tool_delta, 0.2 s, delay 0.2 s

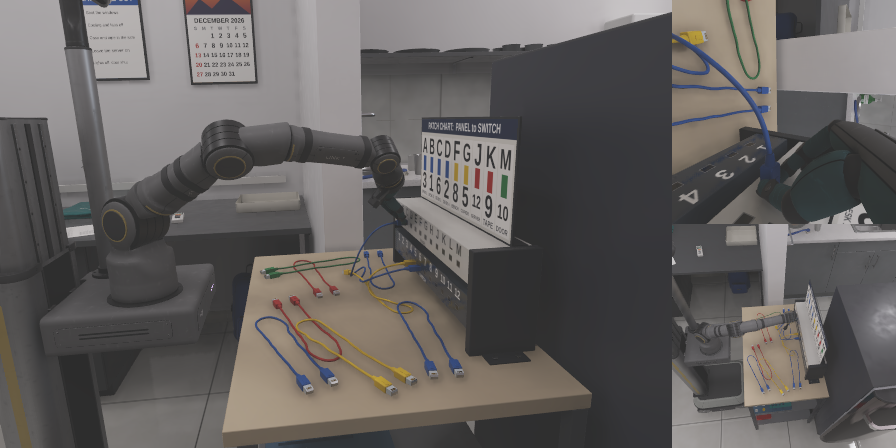R 158 244 1054, 60 78 15, -37 11 92, 0, tips 21 34 102, 13 53 105, 6 38 52. Base. Camera 394, -1 23 97, 100 3 0

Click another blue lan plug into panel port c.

R502498503501499500500t500500500i500500500m500500500
